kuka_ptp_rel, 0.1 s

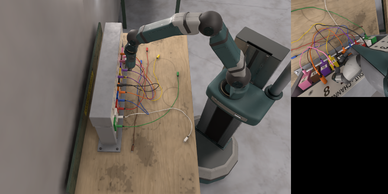R joints 63 29 93 43 -122, 293 -538 284, -22 -69 -69, 49 53 -69, 13, tips 17 27 106, 17 67 108, 6 44 74. Torso joints 703. Base. Camera 906 157 1340, -40 -36 -84, -67 74 0

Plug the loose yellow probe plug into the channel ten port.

PTP_REL {A1 1.24, A2 -1.84, A3 2.94, A4 -2.48, A5 2.53}
GRIP(15.0)
